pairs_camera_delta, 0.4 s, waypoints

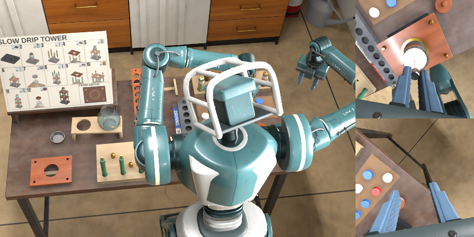R 505 -135 1952, -3 59 81, 88 40 -26, 44. L 220 -54 1806, -3 59 81, 83 46 -31, 12. Base. Camera 1708, 3 -59 -81

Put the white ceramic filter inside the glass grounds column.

R: position x=+0 y=+0 z=+0 | L: position x=-1 y=+13 z=+19 grip=-12
